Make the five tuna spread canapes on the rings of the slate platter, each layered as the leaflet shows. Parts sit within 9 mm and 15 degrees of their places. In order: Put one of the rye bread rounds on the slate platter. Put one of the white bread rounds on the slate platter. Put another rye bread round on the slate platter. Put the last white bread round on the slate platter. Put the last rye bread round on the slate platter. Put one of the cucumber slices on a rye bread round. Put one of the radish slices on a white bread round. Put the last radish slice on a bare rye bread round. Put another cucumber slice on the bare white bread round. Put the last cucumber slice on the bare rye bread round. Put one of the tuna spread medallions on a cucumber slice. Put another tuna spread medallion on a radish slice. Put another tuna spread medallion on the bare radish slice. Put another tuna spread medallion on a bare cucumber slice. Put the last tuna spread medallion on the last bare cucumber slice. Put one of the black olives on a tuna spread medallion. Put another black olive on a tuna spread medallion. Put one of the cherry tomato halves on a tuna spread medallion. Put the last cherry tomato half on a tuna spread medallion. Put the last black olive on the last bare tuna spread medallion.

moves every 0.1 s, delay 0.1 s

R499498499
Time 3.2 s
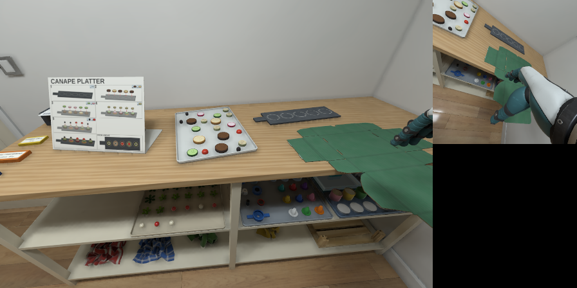C535 R598555308500600500512500599096t515488623i521606624m504606625r487607622l472604602e596490205 E508523

B502498503
B507494512
B513489524
B520484536
R500500503 B526478546
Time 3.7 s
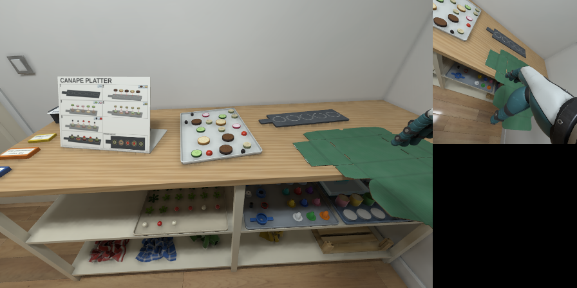C535 R599555309500600500512500599096t515488623i521606624m504606625r487607622l472604602e598490206 E508523

B532474555
B537471563
B541468571
B544466576
B545466577
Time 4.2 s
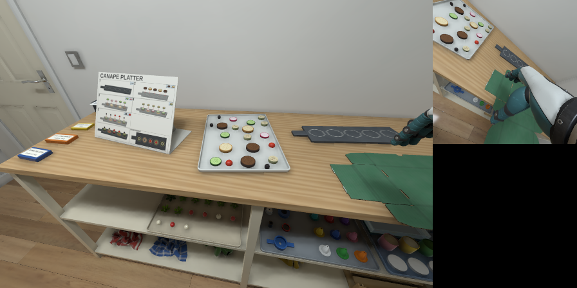C535 R598555308500600500512500599096t515488623i521606624m504606625r487607622l472604602e596490205 E508523

B546466579
B545466578
B543467574
B540469569
B536472562
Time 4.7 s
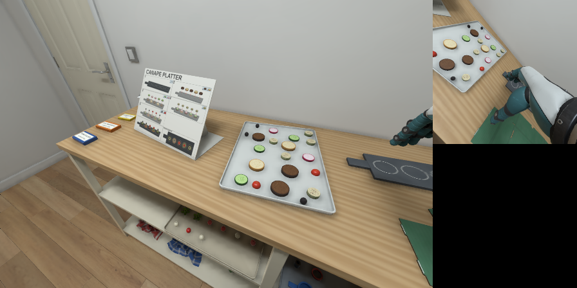C535 R598556308500600499512501599096t515488623i521606624m504606625r487607622l472604602e595489205 E508523

B530476553
B525480544
B518485533
B512490521
B505495510
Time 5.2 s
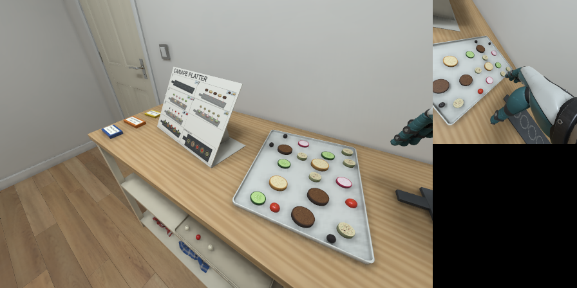C535 R597555308500600499512501599096t515488623i521606624m504606625r487607622l472604602e594489202 E508523

hold
hold
hold
hold
hold
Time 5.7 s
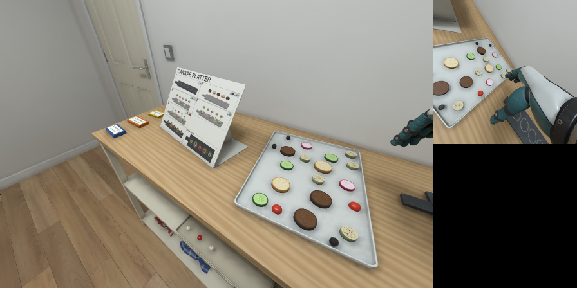C535 R598555308500600499512501599096t515488623i521606624m504606625r487607622l472604602e596490205 E508523

hold
hold
hold
hold
hold
R499496499
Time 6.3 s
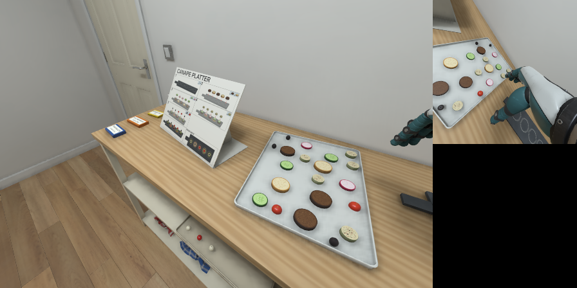C535 R598555308500600500512501599096t515488623i521606624m504606625r487607622l472604602e596490205 E508523

R499491498e502496499
R498484498501500500500e501487498
R498477498e499478499
R498473498e495473501
R498471499e494472501
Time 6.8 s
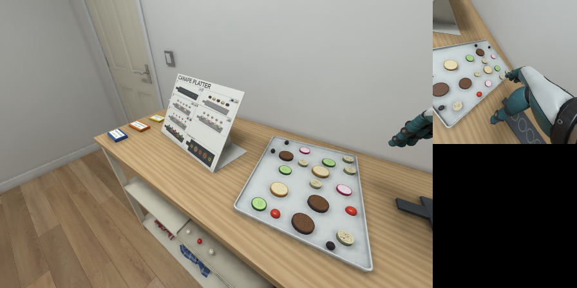C534 R598555311500600500512500599096t515488623i521606624m504606625r487607622l472604602e594488207 E508523

R499471498501500499500e497474498
R499470496502500499500e501478493
R498468493502500500500e502479489
R498466492503500500500e502479488
R497465493503500499500e502479487
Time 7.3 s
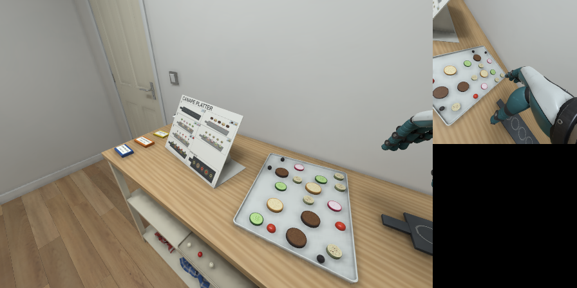C531 R599554316500600503512497599096t515488623i521606624m504606625r487607622l472604602e593489211 E508523

R497466493503500499500e502479488
R497467493e502479489
R498468494502500500500e502479490
R498468494502500500500e502480490
R498468494502500500500e502480490
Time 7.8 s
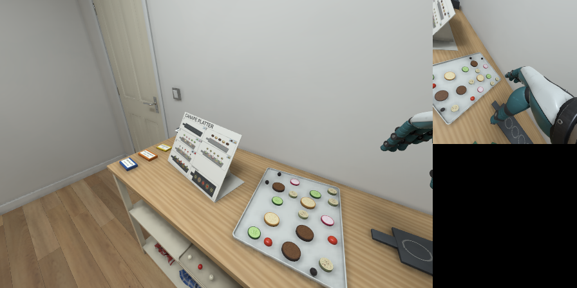C528 R600550319501600508512492599096t515488623i521606624m504606625r487607622l472604602e593490211 E508523

R497469495502500499500e503480490
R497471496e504480492
R498478497501500500500e509484494
R498486498e509491496
hold
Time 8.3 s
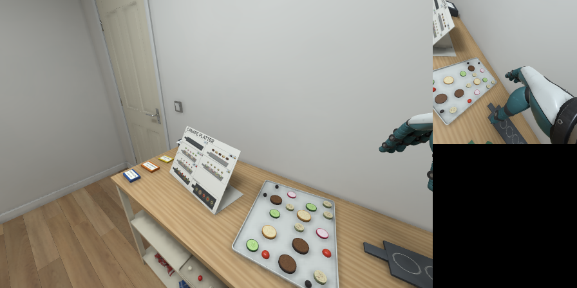C526 R600550321501599511512489599096t515488623i521606624m504606625r487607622l472604602e594492212 E508523

hold
hold
hold
hold
E495502
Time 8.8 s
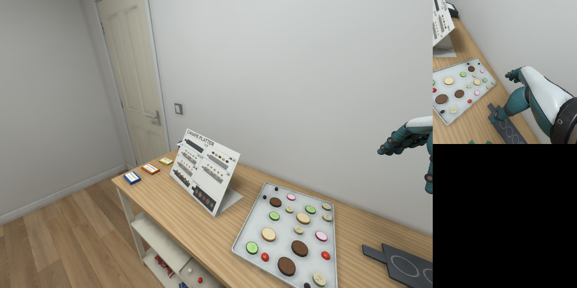C526 R600550321501599510512490599096t515488623i521606624m504606625r487607622l472604602e594493212 E508523

R499497500 E476508
E445517
E410527
E382536
E366541
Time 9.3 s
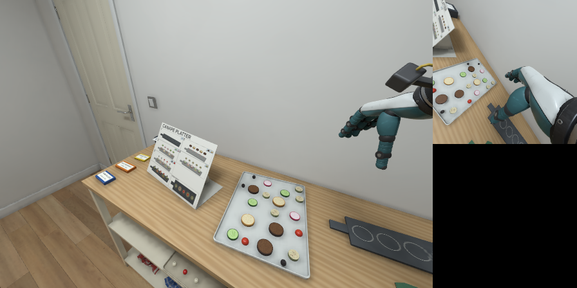C529 R580548337499599511494489599096t515488623i521606624m504606625r487607622l472604602e595491229 E497527

E364542
E378537
E406529
E443518
hold
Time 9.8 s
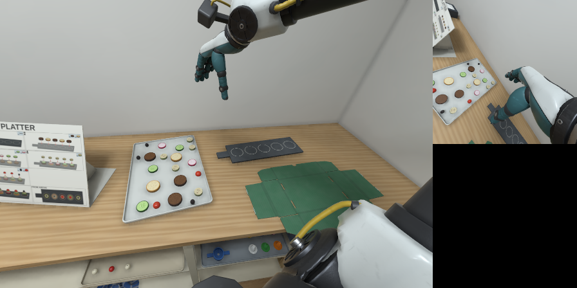C541 R490543360492599507431489572096t515488623i521606624m504606625r487607622l472604602e571486286 E457539

hold
hold
hold
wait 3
Ri499500500m500493500r500499500
Ri497500500m500467494r500480501l501492504
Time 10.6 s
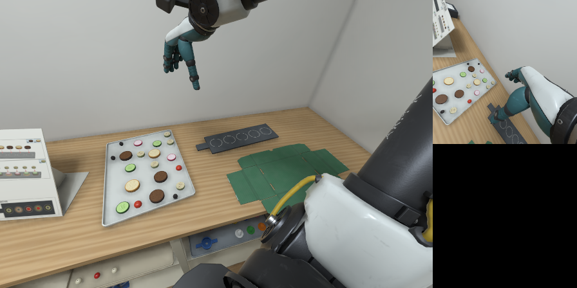C542 R482543359492599507427489568096t515488623i521606624m504606625r487607622l472604602e568485290 E454540

Ri495500500m501444473r501448487l503463506
Ri495500500m502449457r502437457l507439486
Rm501472460r502458447l506446460
Rm501492478r502485460l505473455
Rm501498493r501499487l501496473
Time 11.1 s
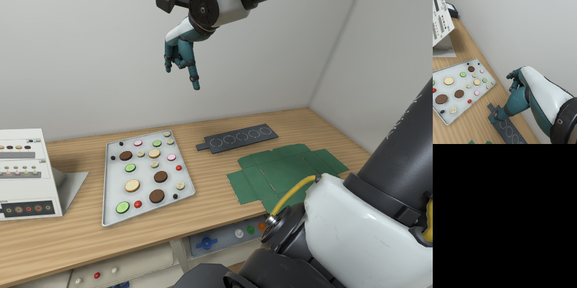C542 R482543359492599507427489568072t515488623i515605624m506544580r490540571l479538572e568485290 E454540

Rm500499495r500500498l500500491
Rr500500498
R500500500500499500500t500506502i500488502r500500496l500500496
R504508502499497498500t500512502i500483502m500500499r500500497
R510519505498494497500t500511501i500485501
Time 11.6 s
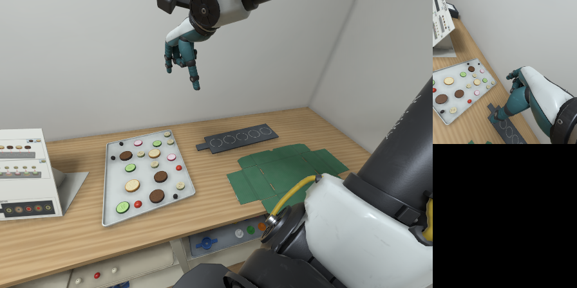C542 R483544359493600506426490566061t515493625i515595626m506543575r490540566l479539560e569487292 E454540

R515534508497490495500t500511500i500496500
R516544509497487494500t500502500i500500499
R513551508497486494500t500503500i500494500m500500498r500501499l500500499
R509552505498485495500t500504500i500498500m500500499r500501500l501500500
R504554502498485496500t500502499
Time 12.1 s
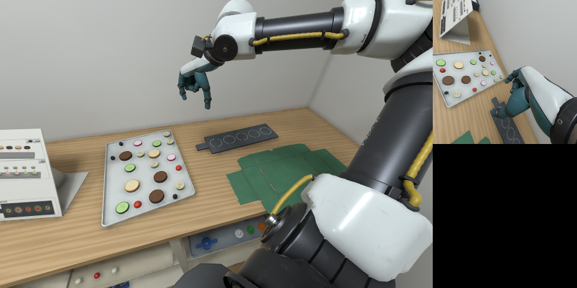C542 R491567363501600500412500548047t515503625i515586625m506543573r490541566l479539559e583517314 E454540

R500554499499486497500t500503500m500500501r500500501l500500501
R495554496500487498500t500501500i500497500r500499500l499500500e503598527
R491552494501487499500i500501500l499500500
R488549491501488500500i500501500l501500500
R485545488501490500500l501500500e484587503
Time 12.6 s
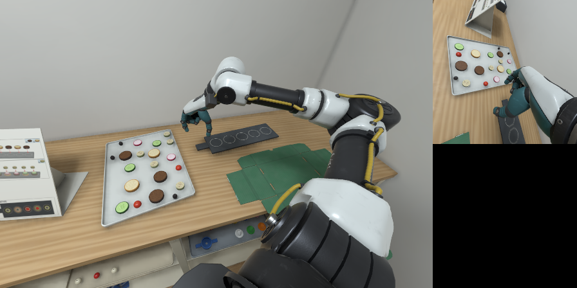C542 R489593362503600500404503528045t515506625i515587625m506543574r490540566l478539560e585552325 E454540

R481543484501491501500
R476545480500490501500
R474544476500491501500
R473536474500493501500
R477527475500495501500
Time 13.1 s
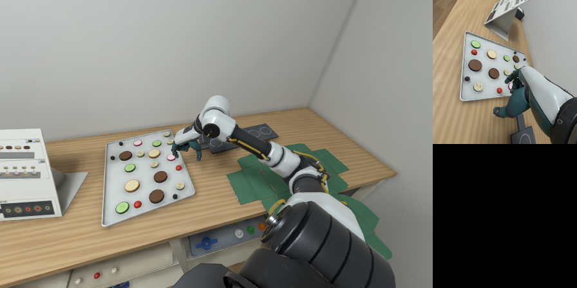C542 R479616353501600501401501512045t515506625i515588625m506543574r490540566l479539560e571597322 E454540

R483519480499496501500
R491510488
R496503495
hold
hold
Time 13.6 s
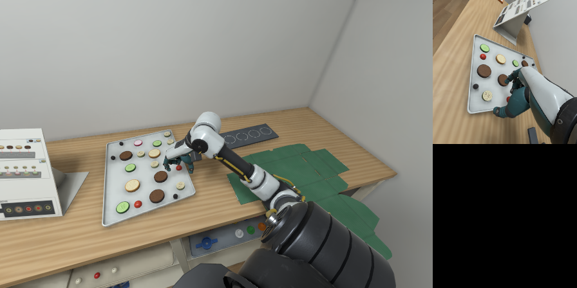C542 R474623346500600500400500507045t515506625i515588625m506543574r490540566l479539560e557615313 E454540

hold
hold
R499498498
R499497498
R499497498
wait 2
R487498500
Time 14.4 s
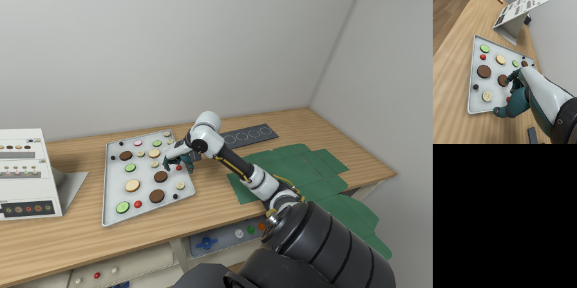C542 R474623346500600500400500507045t515506625i515588625m506543574r490540566l479539560e557615313 E454540

R475499499500501500500
R465502491
R461505484501502499500
R465510474501502499500
R474517465500502500500
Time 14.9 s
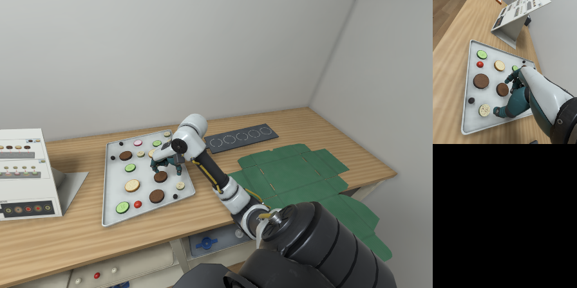C542 R459625342500600500400500509045t515506625i515588625m506543574r490540566l479539560e523629297 E454540

R485521468500502500500
R494520478
R498514489
hold
R499500499
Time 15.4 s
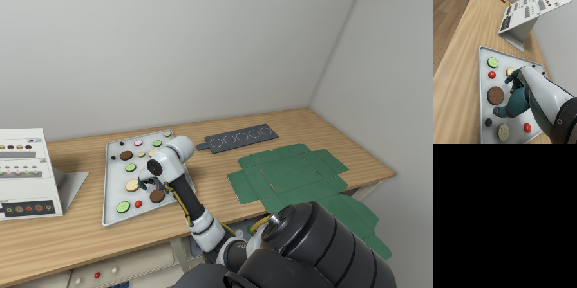C542 R454634331500600500401500512045t515506625i515588625m506543574r490540566l479539560e515634281 E454540

hold
hold
R499503499
R497511499
R497517499
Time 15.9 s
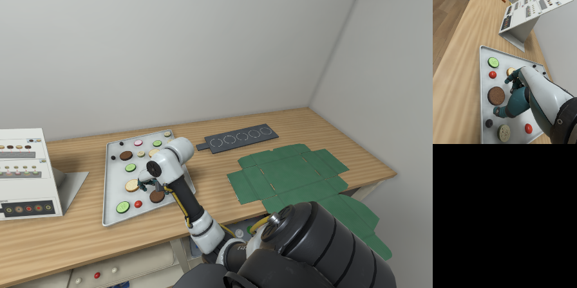C542 R453636331500600500401500512045t515506625i515588625m506543574r490540566l479539560e515634279 E454540

R498518499
R499515499
R500510498
R500506498
hold
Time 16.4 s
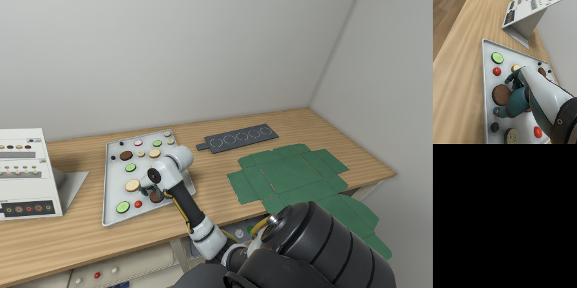C542 R453643331500600500401500512045t515506625i515588625m506543574r490540566l479539560e517635277 E454540

hold
R500502499t500504500i500495500
R500500499
R500499499
Rt500504500i500495500
Rt500504500i500495500
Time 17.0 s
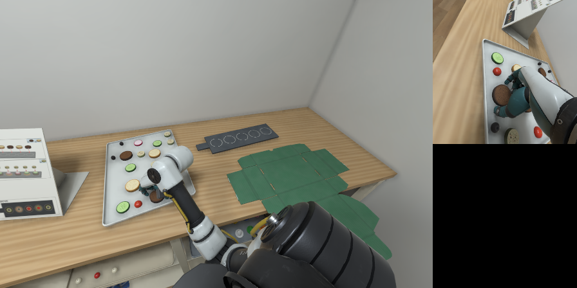C542 R453643331500600500401500512040t515508624i515584625m506543574r490540566l479539560e517635277 E454540

Ri500495500
Rt500504500i500495500
Rt500504500i500495500
Ri500495500
Rt500504500i500495500
Rt501501500i501498500
R500498499t501506500i501494500m500500498r500501498l500500499
R501490499t501508499i501492499m500500497r500500497l501500497
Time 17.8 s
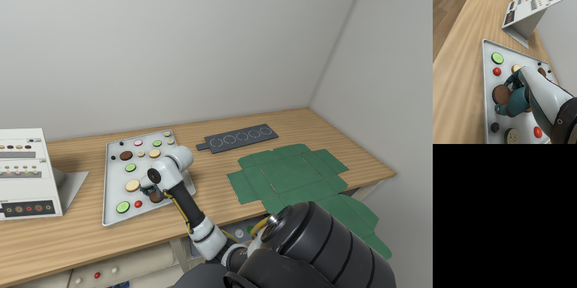C542 R453643331500600500401500512034t515512624i515578625m506543574r490540566l479539560e517635277 E454540

R502480503t500509499i501491499
R506473516501501500500t500509499i501491499m500500497r500500497l501500497
R512473531500502500500m500500497r500500497l500500497
R519480543500503500500m501500497
R523490548500503500500m501500497r500500497l500500498
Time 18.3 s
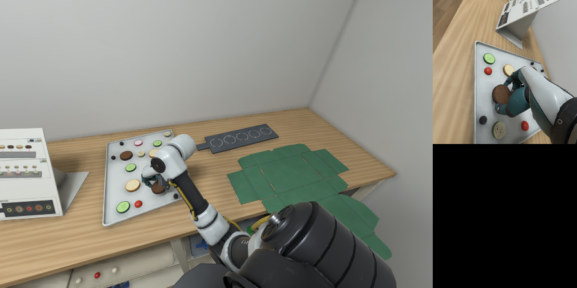C542 R456633341500600500401500513031t515514624i515576625m506544569r490540561l479539555e525630295 E454540

R525495549500503500500
R526497547500503500500m500500497r500501498l500501498
R528497546500503500500
R530498546500503501500
R532498545501503501500m500501498r499501499l500501499
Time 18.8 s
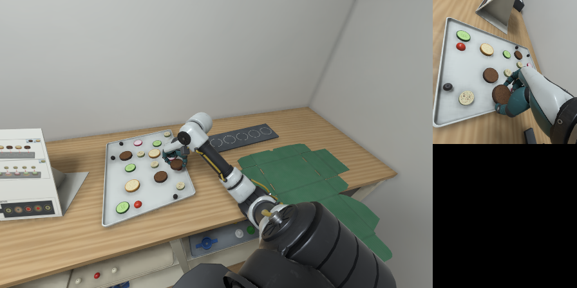C542 R468632364501600500402501518031t515514624i515576625m507544566r490540558l479540553e542620312 E454540

R534498545501503500500
R534498543501503500500
R535498542501503500500t501508499r500501499l500501499
R537498541501504500500
R539498540
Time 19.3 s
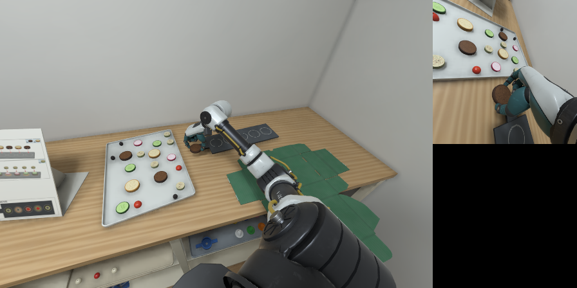C542 R487632390500600500403500524032t515514624i515576625m507545564r490542557l478541551e555603324 E454540

R539498537500503500500
R536498533500503500500
R528502524501502500500
R519504515501501500500
R510503506
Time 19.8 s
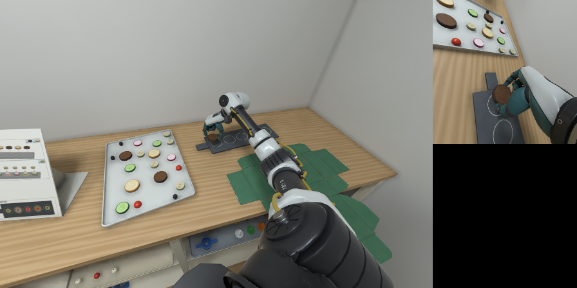C542 R503632407500600500404500528032t515514624i515576625m507545564r490542557l478542551e555596329 E454540

hold
R500499498
hold
R500499498
R501504498
R501510498
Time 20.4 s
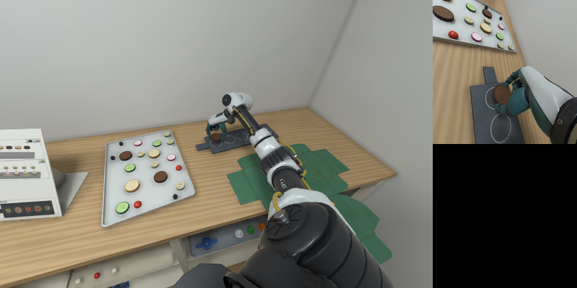C542 R506634409500600500404500528032t515514624i515576625m507545564r490542557l478542551e555596330 E454540

R501513498
R500511498
R500508498
R500505498
R500502499
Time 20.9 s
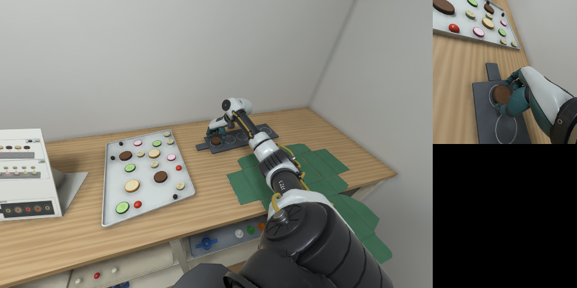C542 R506640409500600500404500528032t515514624i515576625m507545564r490542557l478542551e554598328 E454540

hold
R500498498
hold
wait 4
R501498498
hold
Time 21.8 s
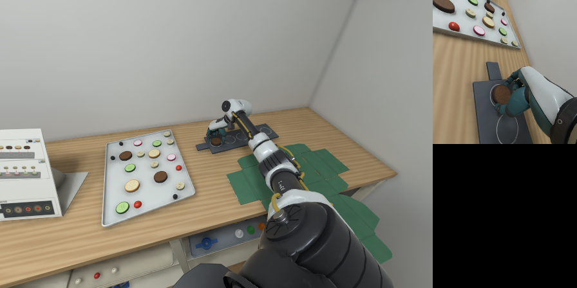C542 R506641409500600500404500528032t515514624i515576625m507545564r490542557l478542551e554598328 E454540

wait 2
Rt501504500i500496500
R500499498t500499500i500499500
Rt500498500i500502500
R500498498t500496500i500505500
R499490498t500491500i500513500m500499503r500500502l500499501
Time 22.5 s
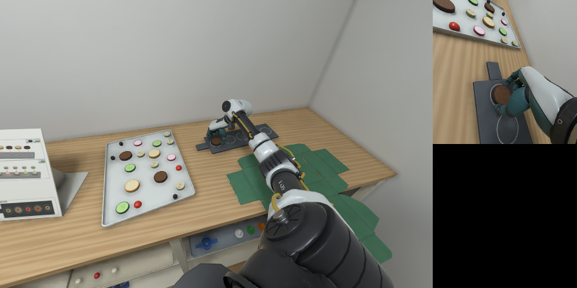C542 R507641409500600500404500528035t515511624i515577625m507545564r490542557l478542551e554598329 E454540

R497480496t500488500i500517499m500499506r500500504l500499503
R486474487500499500500t500493500i500510500m500500506r500499503
R474476476500497500500t500498500i500503500m500500506r500497504l501499505
R463484468500496500500m500500505r500498504
R459492465500496500500l500500503
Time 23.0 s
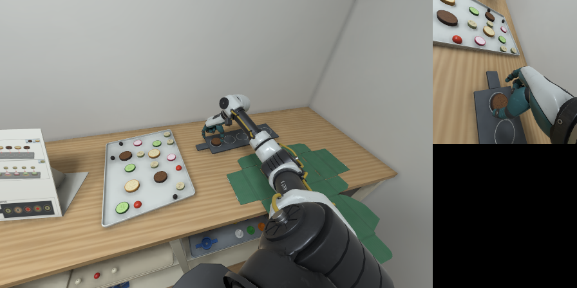C542 R501633404500600500404500527052t515501624i515593625m507544570r490541561l478540555e556598328 E454540

R457497463500495500500r500500502l500500502
R457498464500495500500r500500502
R457499464500495500500
R457498464500495500500l501500501
R457498463499495500500r500501501
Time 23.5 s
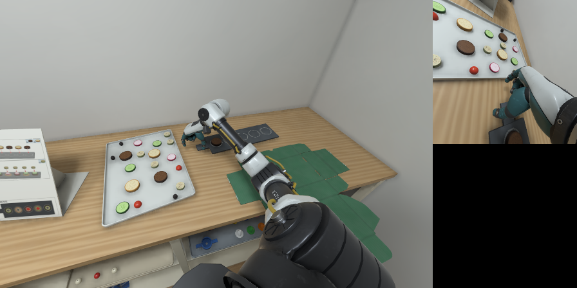C542 R479631386500600501402500519051t515502624i515592626m507544574r490539565l478540558e548608323 E454540

R457498463499495500500l500499501
R457498464500495500500l500499501
R457498464500495500500
R457499464500495500500
R457498464500495500500
